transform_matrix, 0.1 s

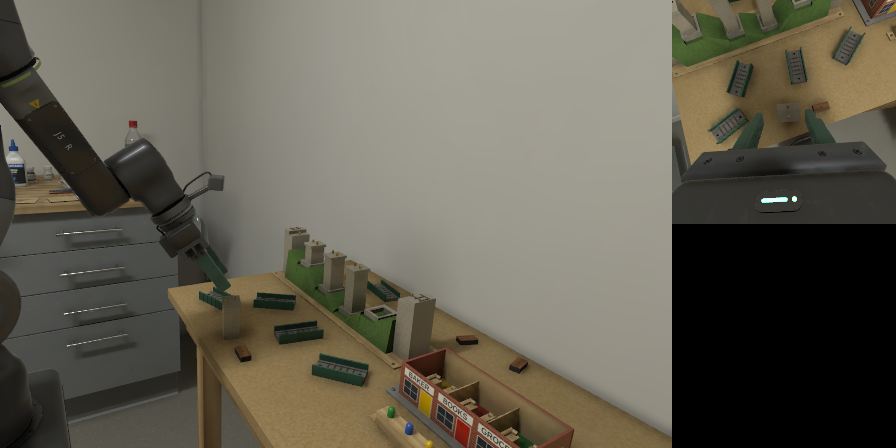R 420 67 112, 53 -15 -84, -28 -96 0, 60. Base. Camera 159 -662 419, 55 80 -26, 83 -55 6
matrix: 0.803 -0.281 0.525 0.420 -0.235 -0.960 -0.154 0.067 0.547 0.001 -0.837 0.112; gripper: 0.060
base: 0.000 0.000 0.000

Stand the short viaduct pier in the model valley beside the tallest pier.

matrix: 0.805 -0.289 0.518 0.414 -0.240 -0.957 -0.162 0.062 0.543 0.006 -0.840 0.104
